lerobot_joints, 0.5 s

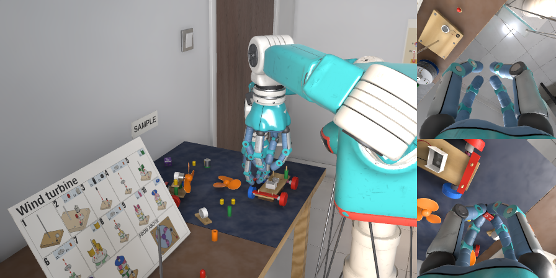R joints 78 27 -72 111 80 -92 34, 342 -27 110, -1 1 -100, 44 90 0, 14, tips 0 -10 123, 10 0 123, 0 18 123, -12 0 122. L joints 138 101 -107 137 -56 91 -45, 268 321 327, 1 0 -100, -22 -97 0, 18, tips 0 16 123, 16 0 124, 0 -16 123, -16 0 124. Torso joints 421. Base. Camera 163 1103 689, 25 -89 -37, -96 -27 -1
{"right_j1.pos": 78.3, "right_j2.pos": 26.8, "right_j3.pos": -72.1, "right_j4.pos": 110.5, "right_j5.pos": 80.4, "right_j6.pos": -91.5, "right_j7.pos": 33.7, "right_grip.pos": 11, "right_thumb_x.pos": 0.0, "right_thumb_y.pos": -9.7, "right_thumb_z.pos": 123.1, "right_index_x.pos": 9.9, "right_index_y.pos": 0.0, "right_index_z.pos": 123.3, "right_middle_x.pos": 0.0, "right_middle_y.pos": 17.9, "right_middle_z.pos": 123.3, "right_ring_x.pos": -11.7, "right_ring_y.pos": 0.0, "right_ring_z.pos": 122.4, "left_j1.pos": 137.6, "left_j2.pos": 101.0, "left_j3.pos": -106.9, "left_j4.pos": 137.3, "left_j5.pos": -56.1, "left_j6.pos": 90.6, "left_j7.pos": -44.8, "left_grip.pos": 14, "left_thumb_x.pos": 0.0, "left_thumb_y.pos": 15.7, "left_thumb_z.pos": 123.0, "left_index_x.pos": 16.1, "left_index_y.pos": 0.0, "left_index_z.pos": 123.7, "left_middle_x.pos": 0.0, "left_middle_y.pos": -15.7, "left_middle_z.pos": 123.2, "left_ring_x.pos": -16.0, "left_ring_y.pos": 0.0, "left_ring_z.pos": 123.7, "t1.pos": 421.4, "forward.pos": 0.0, "left.pos": 0.0, "turn_left.pos": 0.0}

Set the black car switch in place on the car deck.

{"right_j1.pos": 78.5, "right_j2.pos": 32.5, "right_j3.pos": -73.8, "right_j4.pos": 116.6, "right_j5.pos": 81.4, "right_j6.pos": -89.6, "right_j7.pos": 12.8, "right_grip.pos": 0, "right_thumb_x.pos": 0.0, "right_thumb_y.pos": -1.1, "right_thumb_z.pos": 118.3, "right_index_x.pos": -2.7, "right_index_y.pos": 0.0, "right_index_z.pos": 116.6, "right_middle_x.pos": 0.0, "right_middle_y.pos": 5.4, "right_middle_z.pos": 117.4, "right_ring_x.pos": -1.2, "right_ring_y.pos": 0.0, "right_ring_z.pos": 117.0, "left_j1.pos": 137.7, "left_j2.pos": 101.0, "left_j3.pos": -106.9, "left_j4.pos": 137.3, "left_j5.pos": -56.0, "left_j6.pos": 90.6, "left_j7.pos": -44.7, "left_grip.pos": 14, "left_thumb_x.pos": 0.0, "left_thumb_y.pos": 15.6, "left_thumb_z.pos": 123.0, "left_index_x.pos": 15.7, "left_index_y.pos": 0.0, "left_index_z.pos": 123.8, "left_middle_x.pos": 0.0, "left_middle_y.pos": -16.2, "left_middle_z.pos": 123.3, "left_ring_x.pos": -16.1, "left_ring_y.pos": 0.0, "left_ring_z.pos": 123.6, "t1.pos": 421.1, "forward.pos": -0.1, "left.pos": 0.0, "turn_left.pos": 0.0}
